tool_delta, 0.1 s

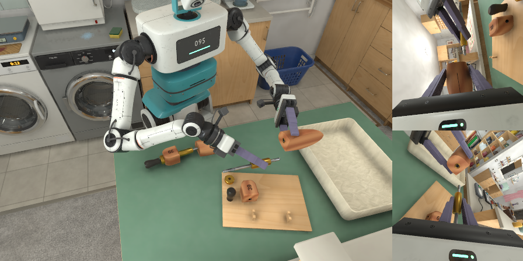R 216 687 486, 86 46 -24, 14 -64 -75, 24. L 320 650 555, -9 -1 -100, 0 100 -1, 70. Base. Camera 1687, 0 74 68, 100 0 0

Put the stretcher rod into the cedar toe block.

R531495468491502477477 L501500500500500500490 B500500500
